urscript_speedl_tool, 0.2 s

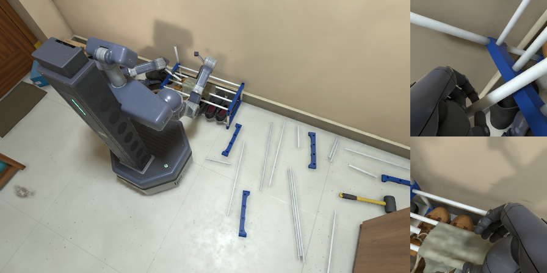R -102 1241 1167, -54 84 -1, 42 29 86, 46, tips 15 16 124, 21 77 125, 4 77 125, -12 78 122, -28 79 109. L -387 1321 1306, -41 89 20, -41 2 -91, 2, tips 18 -34 106, 19 -57 108, 6 -45 63, -10 -43 56, -22 -42 51. Base. Camera 1586, -5 88 48, 100 5 0

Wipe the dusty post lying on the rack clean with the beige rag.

speedl(in_tool([0.000, 0.000, 0.000, 0.00, 0.00, 0.00]), a=5) # right
rq_move(133) # right
set_thumb([0.000, 0.000, 0.000]) # right
set_index([0.000, 0.000, 0.000]) # right
set_middle([0.000, 0.000, 0.000]) # right
set_ring([0.000, 0.000, 0.000]) # right
set_little([0.000, 0.000, 0.000]) # right
speedl(in_tool([0.043, 0.001, -0.052, 0.07, -0.73, -0.01]), a=5) # left
rq_move(255) # left
set_thumb([0.000, 0.000, 0.000]) # left
set_index([0.000, 0.000, 0.000]) # left
set_middle([0.000, 0.000, 0.000]) # left
set_ring([0.000, 0.000, 0.000]) # left
set_little([0.000, 0.000, 0.000]) # left
set_base([0.000, 0.000, 0.00])
